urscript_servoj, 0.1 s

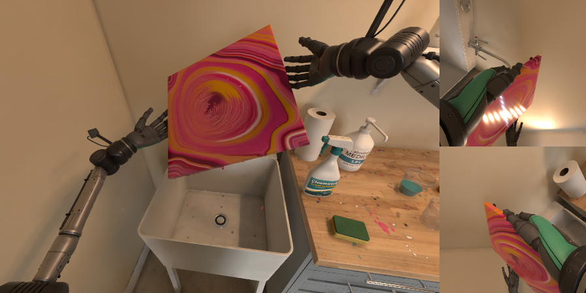R joints 60 57 -39 112 60 -50 133, 578 -152 560, 49 87 -4, 76 -45 -46, 15, tips 69 88 87, 30 114 118, 5 121 126, -19 114 119, -43 97 103. L joints 23 18 -3 77 118 -43 64, 625 191 390, 30 -63 71, -79 24 56, 15, tips 69 -87 87, 30 -114 118, 6 -121 125, -19 -115 119, -43 -97 103. Torso joints 443. Base. Head 0 38. Camera 88 0 665, 79 0 -62, 0 -100 0
servoj([1.0453, 1.0017, -0.6812, 1.9474, 1.0467, -0.8732, 2.3163]) # right
rq_move(216) # right
set_thumb([0.069, 0.088, 0.087]) # right
set_index([0.030, 0.114, 0.118]) # right
set_middle([0.005, 0.121, 0.126]) # right
set_ring([-0.019, 0.114, 0.119]) # right
set_little([-0.043, 0.097, 0.103]) # right
servoj([0.4057, 0.3212, -0.0504, 1.3424, 2.0549, -0.7482, 1.1101]) # left
rq_move(215) # left
set_thumb([0.069, -0.087, 0.087]) # left
set_index([0.030, -0.114, 0.118]) # left
set_middle([0.006, -0.121, 0.125]) # left
set_ring([-0.019, -0.115, 0.119]) # left
set_little([-0.043, -0.097, 0.103]) # left
set_torso([0.443])
set_base([0.000, 0.000, 0.0000])
set_head([-0.0009, 0.6632])

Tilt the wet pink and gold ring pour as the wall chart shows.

servoj([1.0424, 1.0059, -0.6791, 1.9636, 1.0266, -0.8692, 2.3217]) # right
rq_move(217) # right
set_middle([0.006, 0.121, 0.126]) # right
set_little([-0.042, 0.096, 0.104]) # right
servoj([0.4074, 0.2962, -0.0364, 1.3269, 2.0710, -0.7618, 1.0744]) # left
rq_move(216) # left
set_middle([0.007, -0.121, 0.125]) # left
set_little([-0.042, -0.096, 0.104]) # left
set_base([0.000, 0.000, -0.0001])
